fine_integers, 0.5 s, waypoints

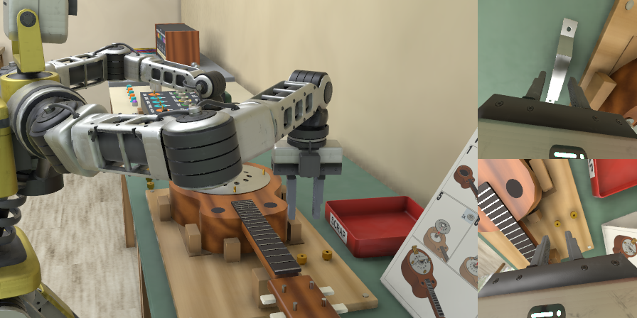R 397 -368 97, 0 0 -100, 89 -47 0, 30. L 463 113 20, 0 0 -100, -27 -96 0, 44. Base. Camera -146 -1092 485, 47 82 -31, 87 -50 0
39668,-36841,9747,-26874,-16235,16,3046,46344,11254,2049,-31117,4240,75,4400,0,0,0

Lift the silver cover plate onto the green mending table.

39642,-36836,9701,-26877,-16231,-12,3046,44931,6880,9794,-31116,4239,70,8000,25,9,2
